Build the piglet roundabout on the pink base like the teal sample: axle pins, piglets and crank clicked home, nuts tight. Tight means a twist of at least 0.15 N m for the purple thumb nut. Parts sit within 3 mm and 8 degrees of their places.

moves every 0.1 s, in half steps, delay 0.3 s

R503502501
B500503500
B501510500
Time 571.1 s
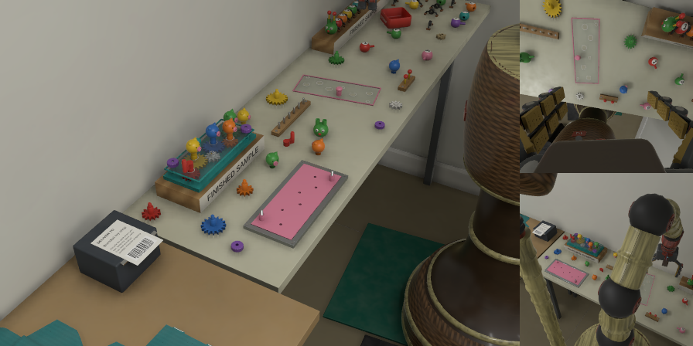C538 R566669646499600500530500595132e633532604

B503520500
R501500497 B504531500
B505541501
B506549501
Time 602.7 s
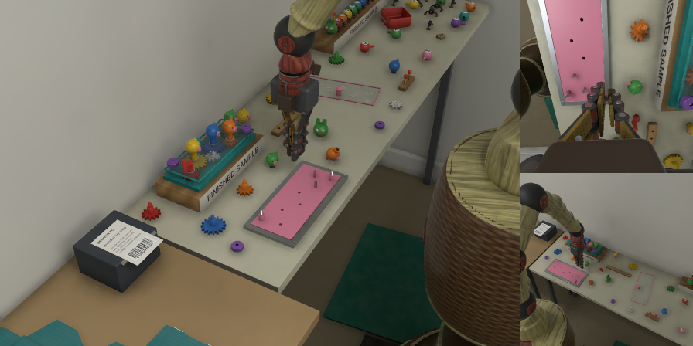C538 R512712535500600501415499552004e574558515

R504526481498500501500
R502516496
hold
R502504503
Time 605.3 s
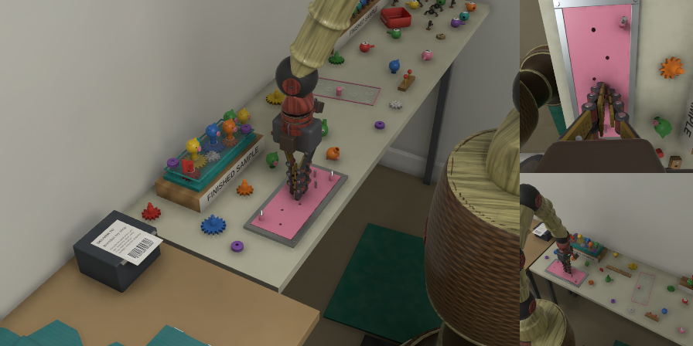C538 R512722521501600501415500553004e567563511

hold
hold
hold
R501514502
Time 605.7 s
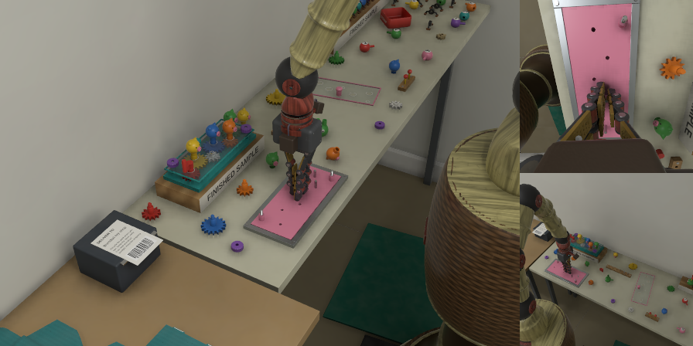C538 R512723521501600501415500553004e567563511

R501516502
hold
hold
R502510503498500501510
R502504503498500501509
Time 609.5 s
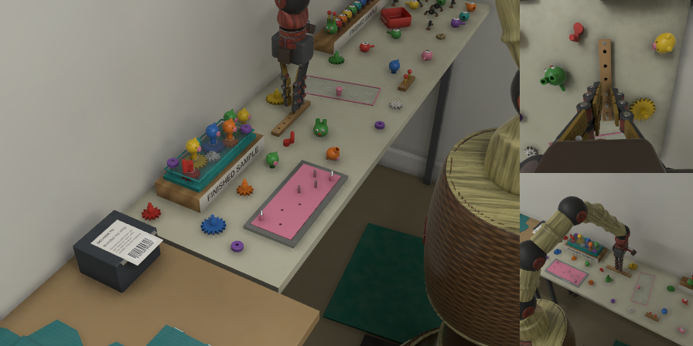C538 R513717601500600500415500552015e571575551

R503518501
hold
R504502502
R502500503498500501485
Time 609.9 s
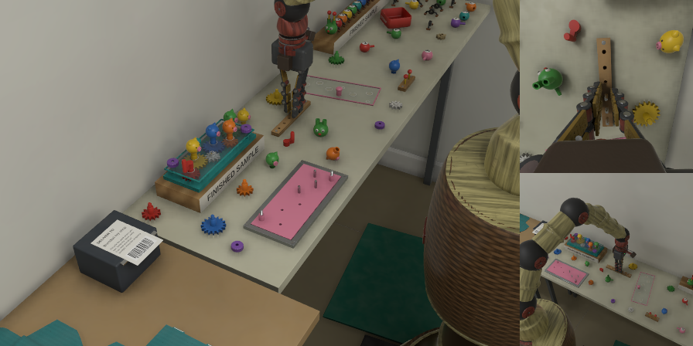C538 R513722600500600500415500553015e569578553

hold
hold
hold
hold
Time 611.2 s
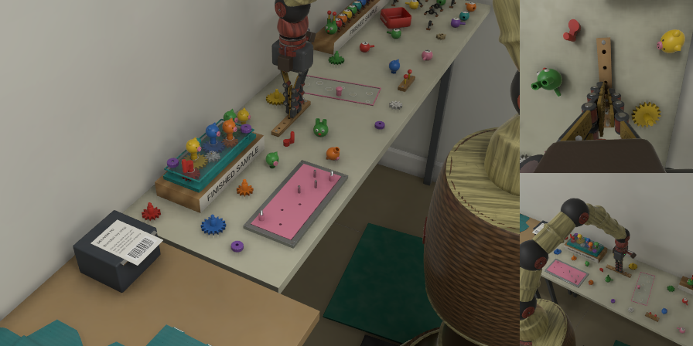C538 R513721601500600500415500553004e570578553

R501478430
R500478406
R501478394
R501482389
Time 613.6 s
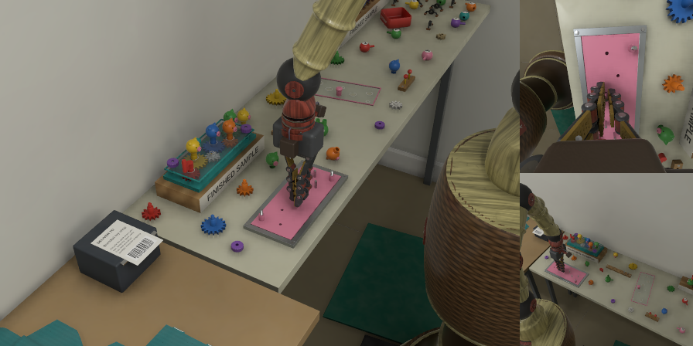C538 R512719511500600500415500553004e571560505

hold
hold
R503500505
hold
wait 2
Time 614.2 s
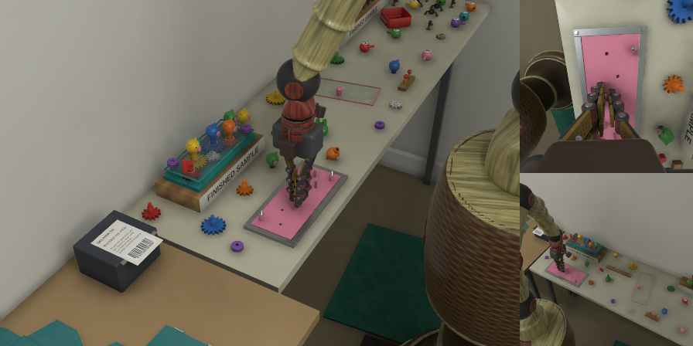C538 R512719511500600500415500553004e571560505

R504504502
hold
R504508502
R503508501
R503510501
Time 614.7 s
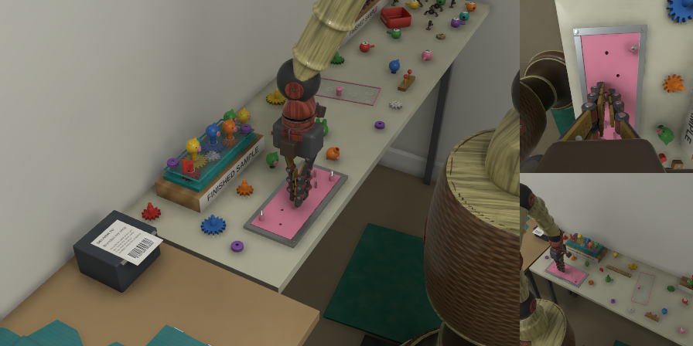C538 R512719511500600500415500553004e571560506

R502510503
hold
hold
hold
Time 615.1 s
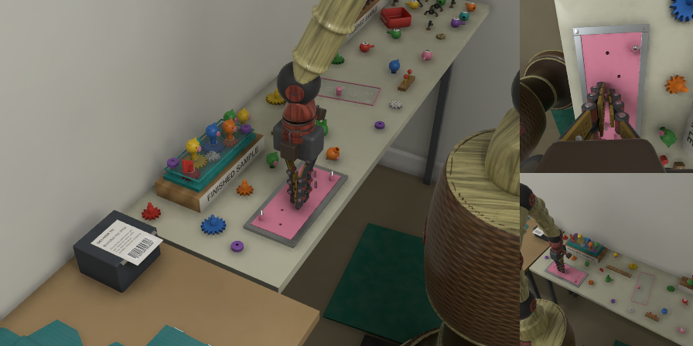C538 R512721511500600500415500553004e570561506

R502508503
R502514503
R502516503
R502516503
R502514503
hold
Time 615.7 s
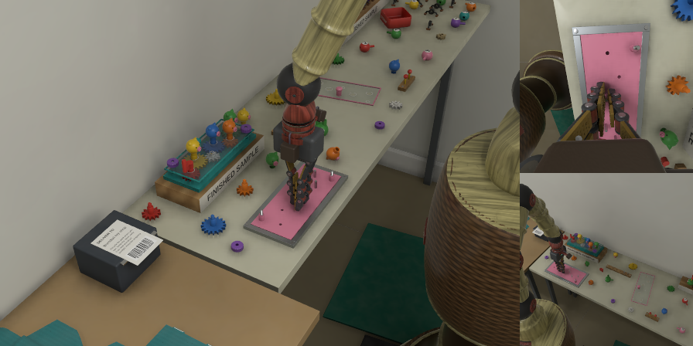C538 R512722511500600500415500553005e569562506

hold
hold
R502512503
R502514503
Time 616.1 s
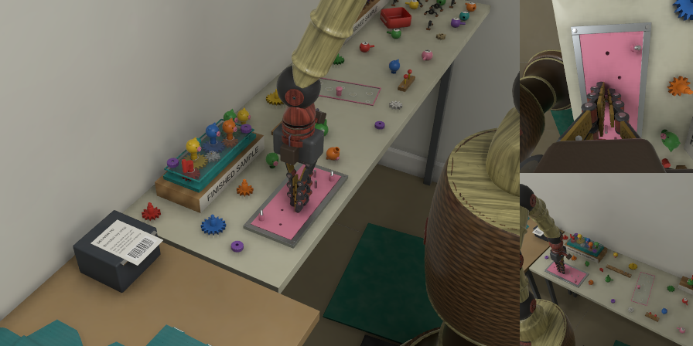C538 R512722511500600500415500553004e568562506

hold
hold
hold
R502514503
R502516503
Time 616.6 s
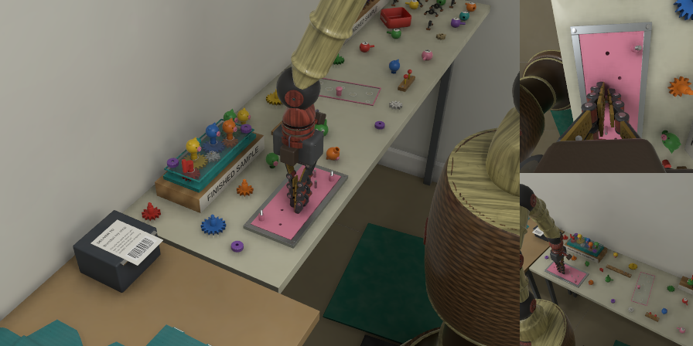C538 R512723511500600500415500553004e568562506

hold
hold
R502508503498500501510
R502502503498500501509
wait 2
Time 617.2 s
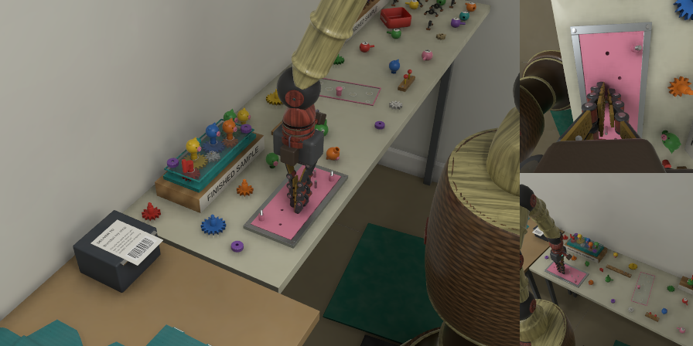C538 R512723511500600500415500553004e567563506

hold
R504502502
hold
hold
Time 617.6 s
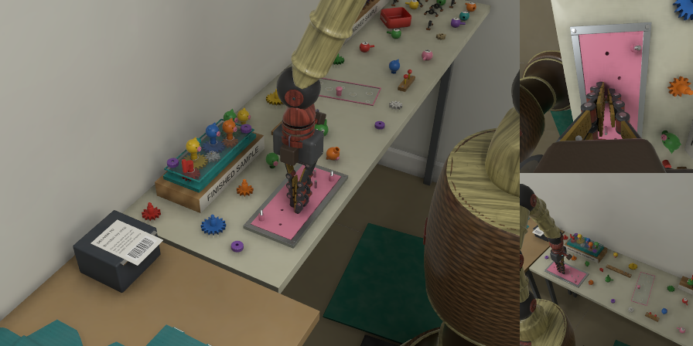C538 R512723511499600500415500553014e568562506

hold
hold
R504482502
R504460507
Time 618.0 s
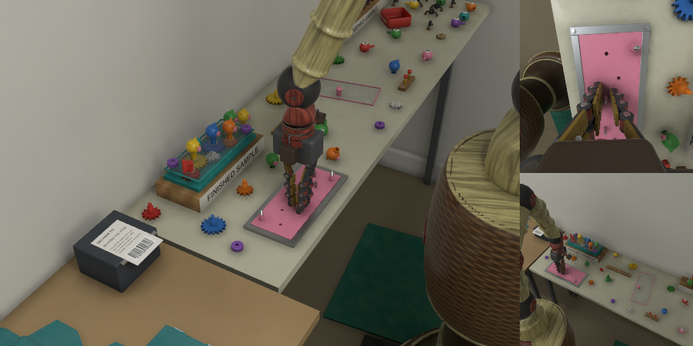C538 R512723511499600500415500553015e568562506

R504452524
R507460546
R507472579
R506480604
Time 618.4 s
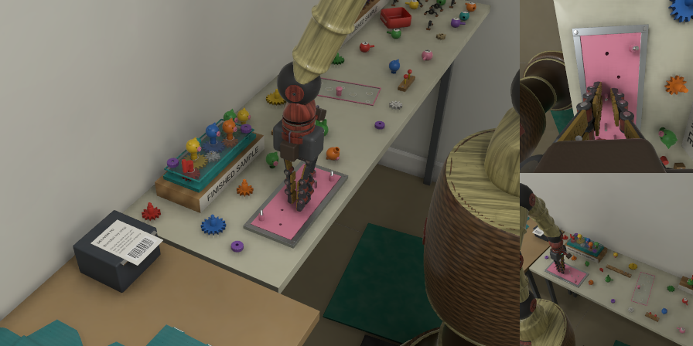C538 R512717512499600500415499553015e573558506

R506488618
R506494621
R509498622
R509502622
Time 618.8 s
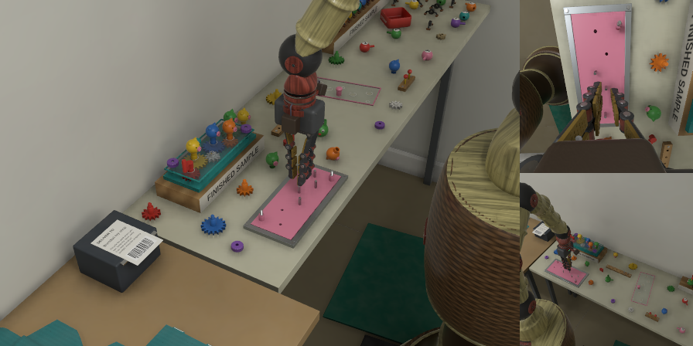C538 R513712528499600499415500553015e576557514

R507502620502498499500
R507506620
R507508620
R509510622
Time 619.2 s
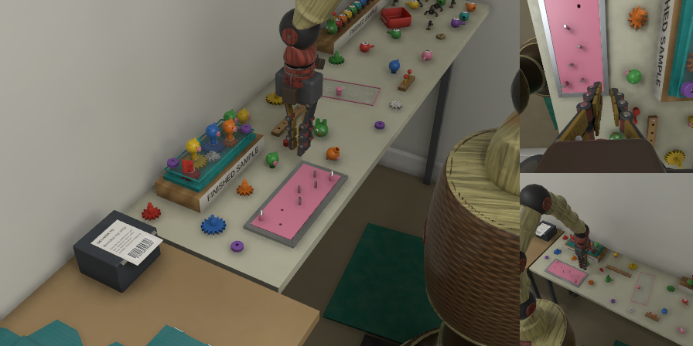C538 R514711552499600499415500553015e576560526

R506510621
R507512620
R506516618
R507518613
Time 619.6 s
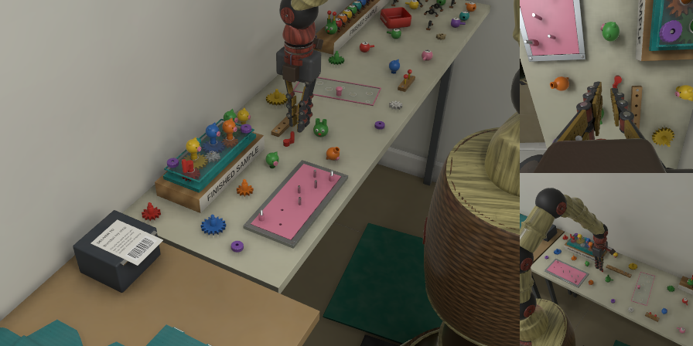C538 R515711577500600499415500552015e575566539

R506520592
R505520566
R503514534
R503508512
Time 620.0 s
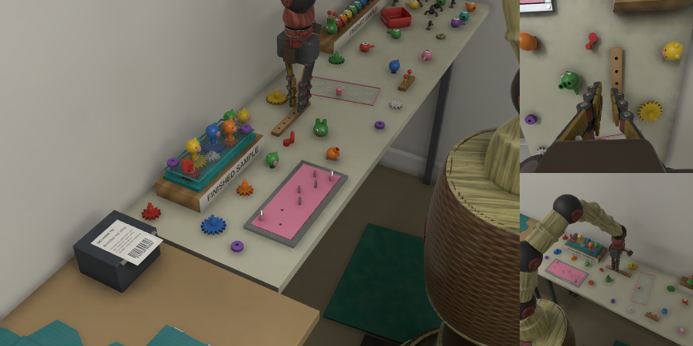C538 R517714600500600499415501552015e574574552

hold
hold
hold
hold
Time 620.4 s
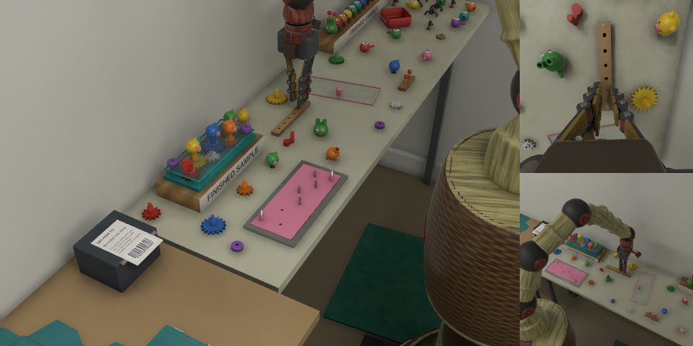C538 R517716606500600500415500552015e573576554

hold
R500504500
hold
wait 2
R504512502
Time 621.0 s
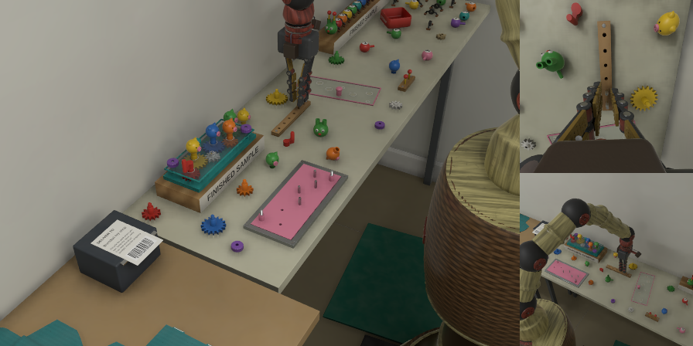C538 R517716606500600500415500552015e573576554

R504524502
R503530501
R501526502
R501516502
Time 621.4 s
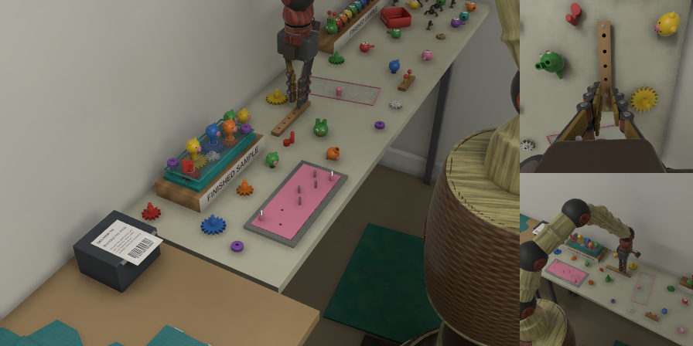C538 R517718606500600500415500552015e572577555

hold
hold
R501502502500500500485
R502502503
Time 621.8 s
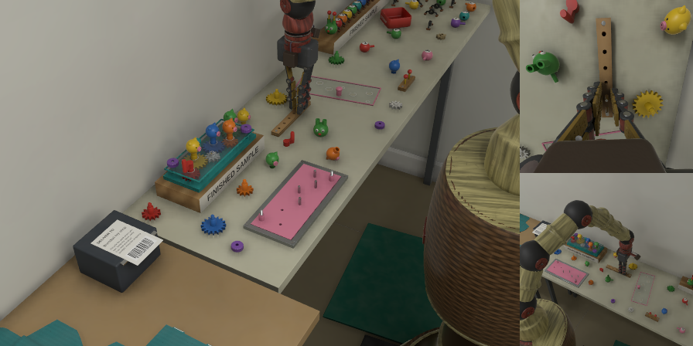C538 R517722606500600500415500552015e571579556

hold
hold
R503502501
hold
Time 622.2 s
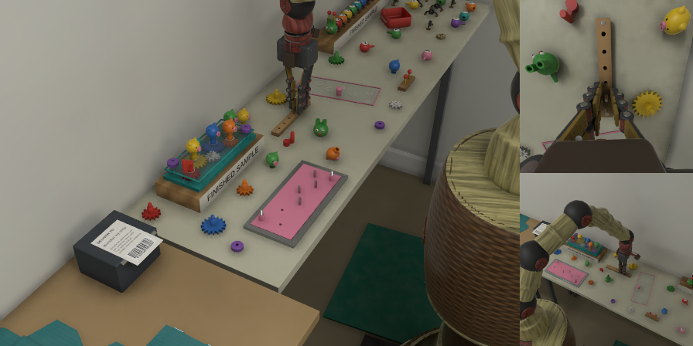C538 R516722606500600500415500552014e571579556

hold
hold
hold
hold
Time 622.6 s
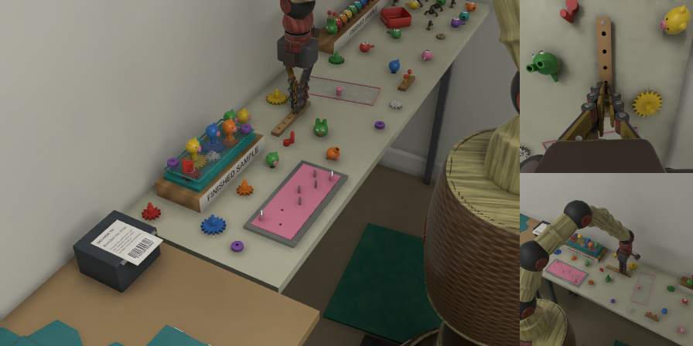C538 R517722606500600500415500552004e571579556

R501490502
R502476499
R499466484
R497468463
R494474432
R490478408
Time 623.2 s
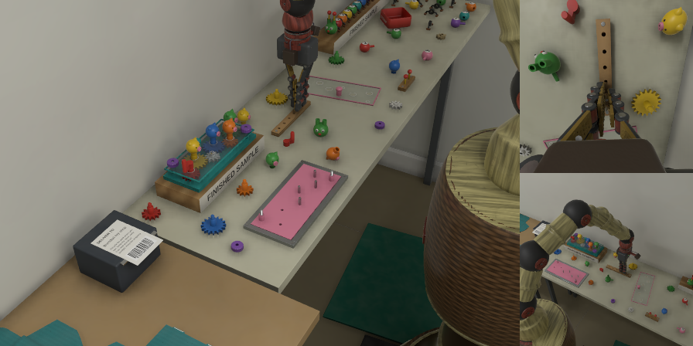C538 R516717605500600500415500552004e573576554

R488484395
R487488393
R487494393
R489496392
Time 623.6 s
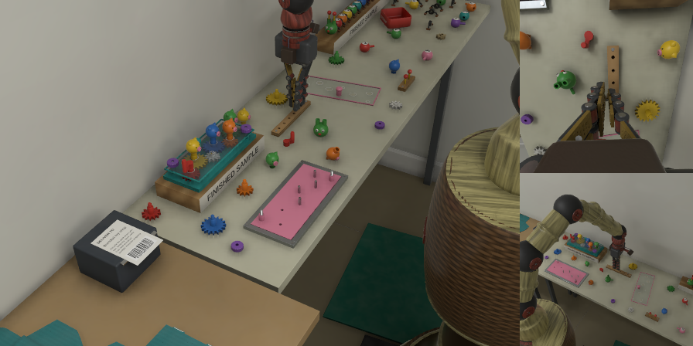C538 R514713590500600501415500552004e573569543

R488498391
R488498391
R486500392
R486502392
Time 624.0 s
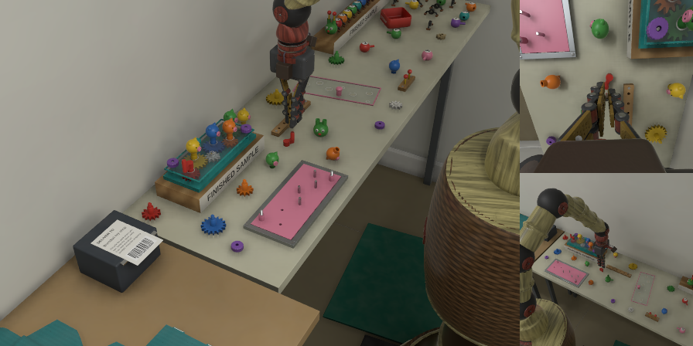C538 R511711568500600501415500552004e573563530

R488506391
R488506391
R488510391
R486512392
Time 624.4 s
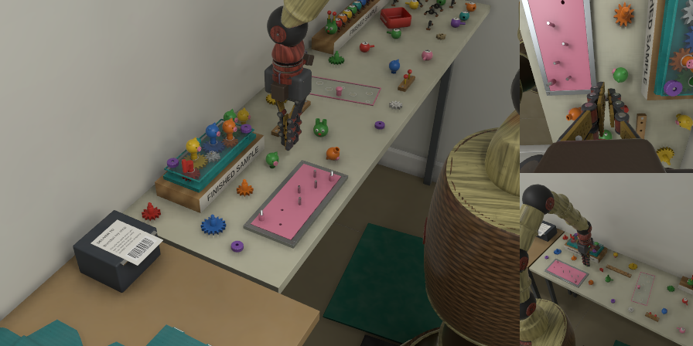C538 R507711542500600501415500552004e572560519

R487516393
R487522401
R492528423
R496530450
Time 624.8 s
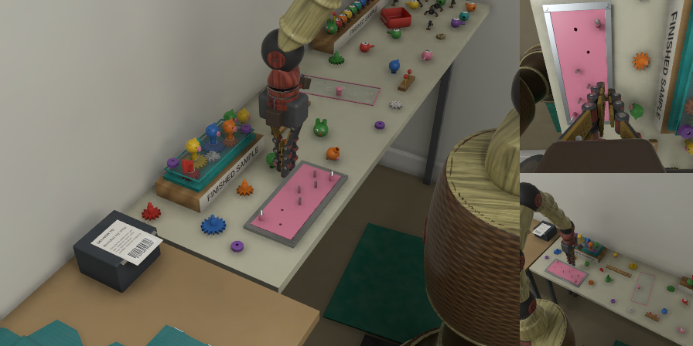C538 R504713519500600501415500552004e570559508

R499524477498500501500
R500514493
R501508502
hold
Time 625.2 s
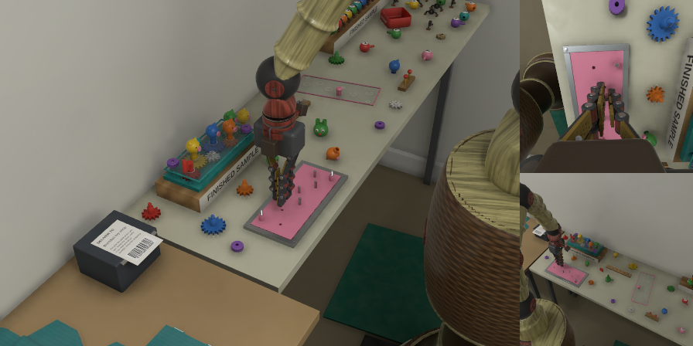C538 R503718507500600500415500552004e567562503

hold
hold
hold
hold
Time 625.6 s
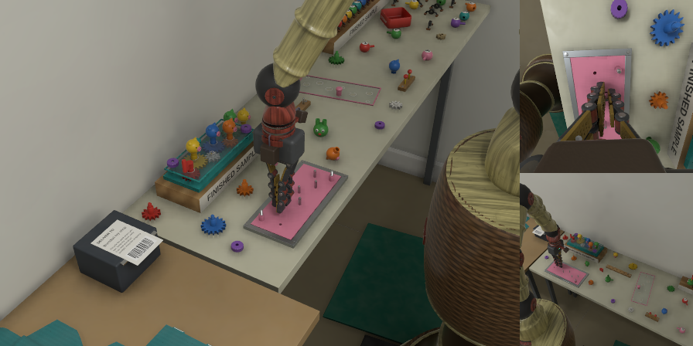C538 R502719507500600500415500552004e566562503

hold
R505500504
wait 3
R501502502
R500504500
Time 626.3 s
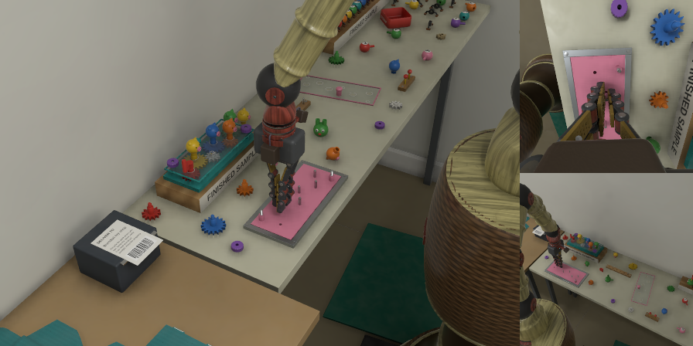C538 R503719507500600501415500552004e566562503

R501506502
R502508503
R502510503
R504510502
R501508502
